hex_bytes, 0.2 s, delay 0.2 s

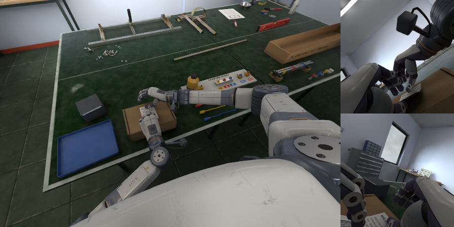R -139 553 451, -69 72 -6, -67 -62 41, 31, tips 15 25 124, 21 71 125, 4 72 126, -12 72 122, -27 74 109. L -93 550 358, -26 65 72, 23 76 -60, 18, tips 15 -30 125, 24 -63 125, 6 -62 125, -10 -40 66, -21 -39 60. Base. Camera 1424, 0 82 57, 100 0 0

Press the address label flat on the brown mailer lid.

8008008008008008007BA7FF7F080180080080080080080080080080080080080079F897732800800800A1A800800800800800800800800800800800800800800800800800800
